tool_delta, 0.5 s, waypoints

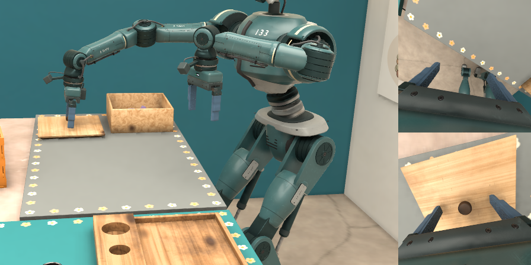R -419 583 1957, -10 99 -4, -26 1 97, 110. L 30 439 1617, 0 100 1, -53 -1 85, 110. Base. Camera 1412, 1 30 95, 100 -4 0

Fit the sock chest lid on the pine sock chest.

R500500501500500500439 L500500500 B500500500
